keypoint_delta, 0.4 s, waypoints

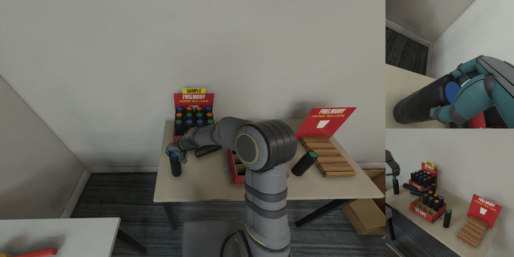R -88 630 428, 0 100 0, -87 0 49, 38, tips 13 13 104, 18 63 105, 4 64 105. Base. Camera 1541, 0 71 70, 100 0 0

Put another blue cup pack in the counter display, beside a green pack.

R533438488487500508513500494t501510498i499494499m500496499 B500500500
